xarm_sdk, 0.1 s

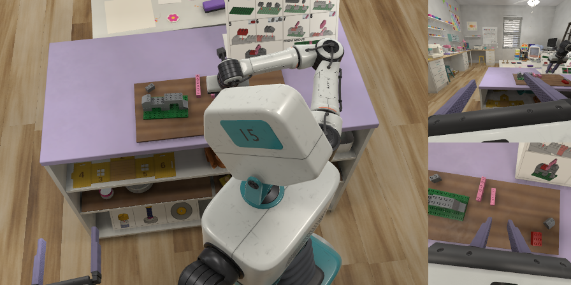R 451 -338 907, 28 -26 -92, -69 -72 0, 41. L 395 355 1065, 74 -67 -9, -65 -74 16, 128. Base. Camera -164 439 2182, 35 -40 -85, -77 -64 -1
right.set_servo_cartesian([450.9, -337.7, 907.0, -179.7, -22.8, -43.8])
right.set_gripper_position(275)
left.set_servo_cartesian([395.1, 354.8, 1065.1, 120.4, -79.2, 17.8])
left.set_gripper_position(850)
base.move(0.0, 0.0, 0.0)

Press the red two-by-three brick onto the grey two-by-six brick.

right.set_servo_cartesian([406.1, -366.2, 892.1, -179.8, -21.7, -42.7])
left.set_servo_cartesian([395.1, 354.8, 1064.9, 120.5, -79.2, 17.7])
